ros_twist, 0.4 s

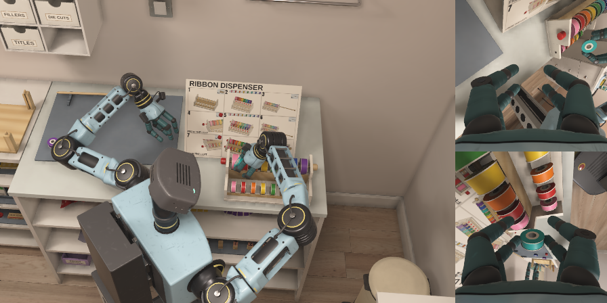R 444 165 150, -11 44 -89, -85 -50 -14, 50, tips 19 -33 131, 19 33 131, -19 28 132, -19 -24 132. L 290 411 175, 24 -56 -80, 37 -70 60, 37, tips 18 27 131, 19 -27 131, -19 -27 131, -19 27 131. Base. Camera -261 -671 1544, 38 51 -77, 81 -58 2

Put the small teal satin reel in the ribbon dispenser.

right_twist: {linear: {x: 0.140, y: -0.176, z: -0.022}, angular: {x: -0.41, y: -0.47, z: 0.36}}
right_gripper: {position: 0.050}
right_thumb: {thumb_x: 0.000, thumb_y: 0.000, thumb_z: 0.000}
right_index: {index_x: 0.000, index_y: 0.000, index_z: 0.000}
right_middle: {middle_x: 0.000, middle_y: 0.000, middle_z: 0.000}
right_ring: {ring_x: 0.000, ring_y: 0.000, ring_z: 0.000}
left_twist: {linear: {x: -0.127, y: 0.197, z: -0.057}, angular: {x: 0.33, y: 0.23, z: 0.25}}
left_gripper: {position: 0.037}
left_thumb: {thumb_x: 0.000, thumb_y: 0.000, thumb_z: 0.000}
left_index: {index_x: 0.000, index_y: 0.000, index_z: 0.000}
left_middle: {middle_x: 0.000, middle_y: 0.000, middle_z: 0.000}
left_ring: {ring_x: 0.000, ring_y: 0.000, ring_z: 0.000}
cmd_vel: {linear: {x: 0.000, y: 0.000}, angular: {z: 0.000}}
